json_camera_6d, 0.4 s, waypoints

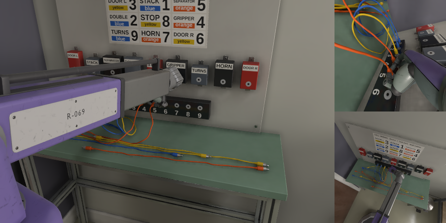R -58 -28 1172, 17 51 85, -93 -19 30, 0, tips 20 36 104, 19 58 102, 7 33 70, -8 29 64, -17 31 56. Base. Camera 1367, -1 -91 -42
{"arm": {"position": [-0.058, -0.028, 1.172], "rotation": [-0.311, 0.842, -0.441, -0.935, -0.188, 0.301], "gripper": 0.000, "thumb": [0.020, 0.036, 0.104], "index": [0.019, 0.058, 0.102], "middle": [0.007, 0.033, 0.070], "ring": [-0.008, 0.029, 0.064], "little": [-0.017, 0.031, 0.056]}, "base": [0.000, 0.000, 0.000]}

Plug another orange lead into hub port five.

{"arm": {"position": [-0.055, -0.031, 1.180], "rotation": [-0.309, 0.843, -0.440, -0.935, -0.186, 0.301], "gripper": 0.000, "thumb": [0.021, 0.057, 0.090], "index": [0.023, 0.041, 0.091], "middle": [0.007, 0.033, 0.070], "ring": [-0.008, 0.029, 0.063], "little": [-0.017, 0.031, 0.058]}, "base": [0.000, 0.000, 0.000]}
